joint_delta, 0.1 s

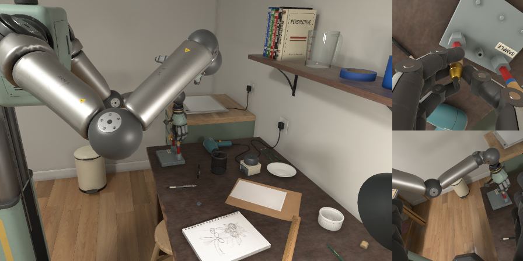R joints 52 45 -30 106 -68 35 170, 496 -56 1354, -12 96 -25, 92 1 -38, 126, tips 0 -75 145, 23 74 147, 0 74 147, -23 74 147. L joints 26 8 24 66 -60 -94 -26, 575 367 904, 2 0 -100, -48 88 -1, 10, tips 0 13 144, 23 -2 145, 0 -15 147, -23 -3 145. Torso joints 927. Base. Camera 313 -984 1520, 24 89 -38, 97 -25 3

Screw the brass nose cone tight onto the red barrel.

R501500500500500500500500 L528524487448397517332490t500493497i500500500m500511496r500500500 B500500500
